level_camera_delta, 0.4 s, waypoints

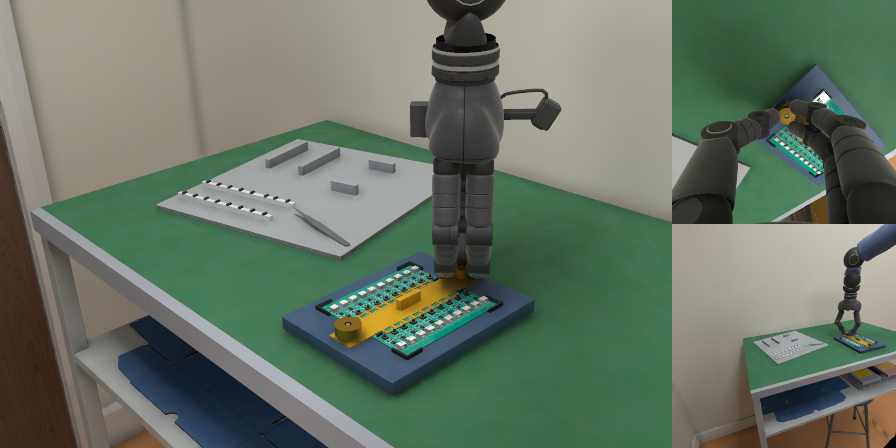R 106 364 718, 0 100 0, -15 0 -99, 10, tips 0 -16 176, 15 16 178, -15 17 178. Camera 1189, -2 41 91, 100 5 0

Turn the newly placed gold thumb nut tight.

R502501499500596500490t500506498i500494498m500493498
